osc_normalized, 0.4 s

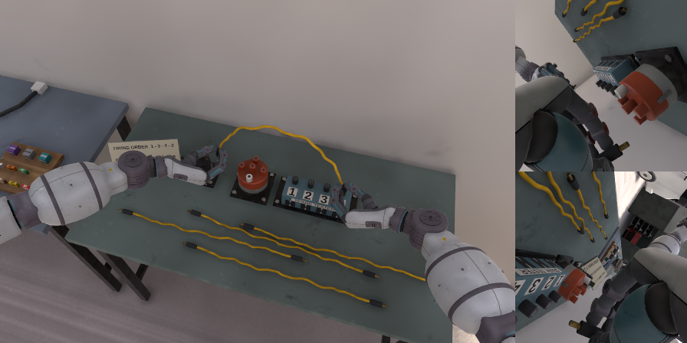R 764 -226 196, 80 57 -16, -59 78 -21, 6, tips 20 41 153, 34 68 155, 9 67 156. L 790 169 198, 93 -35 -8, 35 90 26, 7, tips 21 -45 153, 33 -74 154, 8 -70 154. Camera 143 -172 1149, 53 17 -83, 29 -96 -2

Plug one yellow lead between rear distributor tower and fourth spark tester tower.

[0.049, 0.003, 0.002, 0.300, -0.033, -0.230, 1.00, 0.000, 0.000, 0.000, 0.000, 0.000, 0.000, 0.000, 0.000, 0.000, 0.057, -0.377, 0.003, -0.309, -0.031, 0.294, 1.00, 0.000, 0.000, 0.000, 0.000, 0.000, 0.000, 0.000, 0.000, 0.000]
